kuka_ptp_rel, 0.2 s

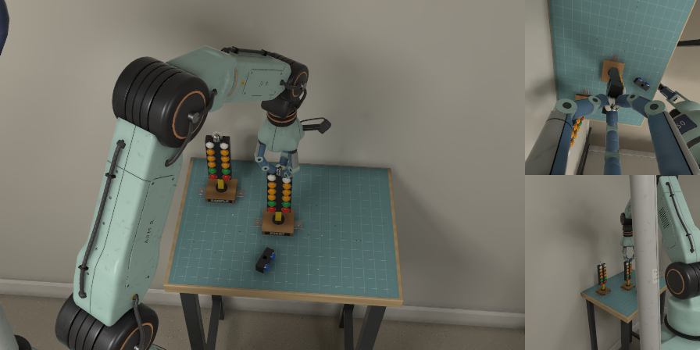R joints 9 19 97 1 56 169, 479 -79 208, 0 0 -100, -100 -1 0, 16, tips 0 -17 145, 13 8 146, -14 7 146. Torso joints 280. Base. Camera -310 -398 1149, 60 27 -75, 42 -91 0

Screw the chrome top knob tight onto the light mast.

PTP_REL {A1 -0.04, A2 0.11, A3 -0.20, A4 -0.01, A5 0.20, A6 0.11}
GRIP(0.0)
SET_thumb({thumb_x 0.0, thumb_y -18.6, thumb_z 12.7})
SET_index({index_x 22.6, index_y 11.2, index_z 20.1})
SET_middle({middle_x -22.1, middle_y 15.2, middle_z 21.5})
